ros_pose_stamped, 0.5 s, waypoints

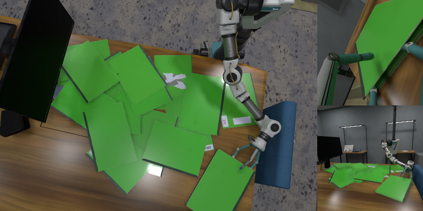R 880 -78 48, 79 -56 -25, -22 13 -97, 62, tips 0 3 195, 42 36 200, -40 34 200. Base. Camera 869 -551 1418, -25 0 -97, -1 100 1
pose: {position: {x: 0.8798, y: -0.0779, z: 0.0481}, orientation: {x: -0.370, y: 0.700, z: -0.546, w: 0.275}}
gripper: {position: 0.0615}
thumb: {thumb_x: 0.0000, thumb_y: 0.0029, thumb_z: 0.1947}
index: {index_x: 0.0423, index_y: 0.0362, index_z: 0.1998}
middle: {middle_x: -0.0402, middle_y: 0.0344, middle_z: 0.1996}
base: {forward: 0.0000, left: 0.0000, turn_left: 0.000}

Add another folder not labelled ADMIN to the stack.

pose: {position: {x: 0.8797, y: -0.0779, z: 0.0480}, orientation: {x: -0.369, y: 0.700, z: -0.545, w: 0.275}}
gripper: {position: 0.0580}
thumb: {thumb_x: 0.0000, thumb_y: 0.0105, thumb_z: 0.1906}
index: {index_x: 0.0368, index_y: 0.0333, index_z: 0.1997}
middle: {middle_x: -0.0347, middle_y: 0.0316, middle_z: 0.1997}
base: {forward: 0.0002, left: -0.0001, turn_left: 0.000}
